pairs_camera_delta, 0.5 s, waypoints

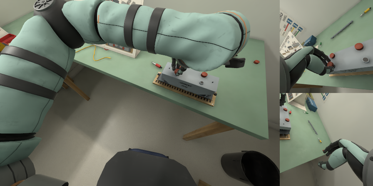R 485 -64 183, 6 49 87, -7 -87 50, 29, tips 13 19 104, 18 61 105, 3 60 106. L 133 -83 363, 6 47 88, 3 88 -48, 12, tips 13 -25 105, 18 -51 105, 3 -47 105. Base. Camera 1199, -6 -49 -87

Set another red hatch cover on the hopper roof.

R: position x=+0 y=+0 z=+0 grip=+1 thumb thumb_x=+0 thumb_y=+0 thumb_z=+0 index index_x=+0 index_y=+0 index_z=+0 middle middle_x=+0 middle_y=+0 middle_z=+0 | L: position x=+0 y=+2 z=+4 rotation rx=+0.0 ry=+0.1 rz=+0.0 grip=-12 thumb thumb_x=+1 thumb_y=-9 thumb_z=-2 index index_x=-1 index_y=+6 index_z=-2 middle middle_x=+0 middle_y=+3 middle_z=-1
